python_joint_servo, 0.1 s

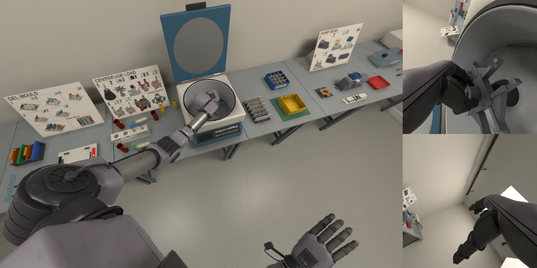R joints -34 17 140 91 20 -114, 413 -302 393, 87 -42 -24, 41 38 83, 96, tips 15 -12 123, 26 105 124, 5 106 125, -16 106 122, -40 102 103. L joints 32 8 54 -5 -40 -31, 679 407 179, 19 51 -84, -93 36 1, 26, tips 15 -26 124, 22 -67 125, 5 -67 125, -12 -43 55, -28 -40 51. Torso joints 619. Base. Camera 205 42 930, 32 29 -90, 68 -73 0
right.servo_j([-0.600, 0.298, 2.449, 1.593, 0.347, -1.995])
right.gripper.move(0.096)
right.move_thumb(0.015, -0.012, 0.123)
right.move_index(0.026, 0.105, 0.124)
right.move_middle(0.005, 0.106, 0.125)
right.move_ring(-0.016, 0.106, 0.122)
right.move_little(-0.040, 0.102, 0.103)
left.servo_j([0.566, 0.135, 0.936, -0.089, -0.695, -0.546])
left.gripper.move(0.026)
left.move_thumb(0.015, -0.026, 0.124)
left.move_index(0.022, -0.067, 0.125)
left.move_middle(0.005, -0.067, 0.125)
left.move_ring(-0.012, -0.043, 0.055)
left.move_little(-0.028, -0.040, 0.051)
torso.move(0.619)
base.move(0.000, 0.000, 0.000)

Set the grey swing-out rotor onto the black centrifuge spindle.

right.servo_j([-0.598, 0.295, 2.448, 1.593, 0.344, -1.997])
left.servo_j([0.573, 0.134, 0.900, -0.095, -0.665, -0.538])
left.gripper.move(0.011)
left.move_thumb(0.019, -0.065, 0.107)
left.move_index(0.020, -0.048, 0.118)
left.move_middle(0.005, -0.047, 0.116)
left.move_ring(-0.012, -0.042, 0.056)
left.move_little(-0.027, -0.040, 0.051)
